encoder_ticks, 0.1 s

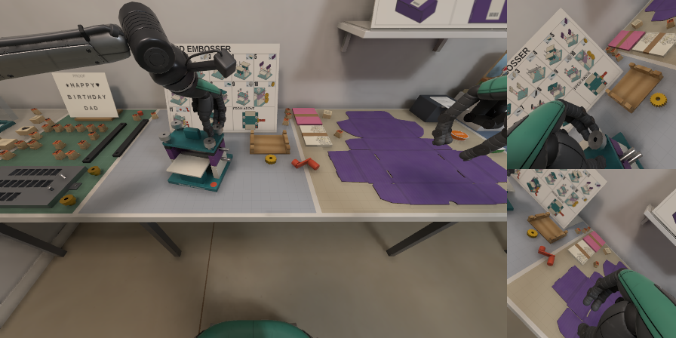R joints 109 99 -64 129 -84 79 -160, 422 -338 213, 0 0 -100, 98 20 0, 24, tips 15 27 125, 23 66 126, 6 67 126, -10 41 66, -21 39 59. L joints 123 46 -97 107 77 -67 51, 577 100 148, -1 0 -100, -97 26 1, 30, tips 15 -25 125, 24 -72 126, 6 -68 125, -10 -40 65, -22 -39 59. Torso joints 150. Base. Head 0 32. Camera 199 0 388, 69 0 -72, 0 -100 0
3283,3178,1325,3514,1096,2949,233,24,15,27,125,23,66,126,6,67,126,-10,41,66,-21,39,59,3451,2574,939,3268,2923,1284,2624,30,15,-25,125,24,-72,126,6,-68,125,-10,-40,65,-22,-39,59,150,0,0,2048,2047,2408

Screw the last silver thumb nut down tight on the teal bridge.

3283,3180,1325,3515,1097,2948,232,24,15,27,125,23,66,126,6,67,126,-10,41,66,-21,39,59,3451,2553,943,3273,2917,1276,2649,27,15,-25,124,24,-67,126,6,-67,125,-10,-40,66,-21,-39,58,150,0,0,2048,2048,2408
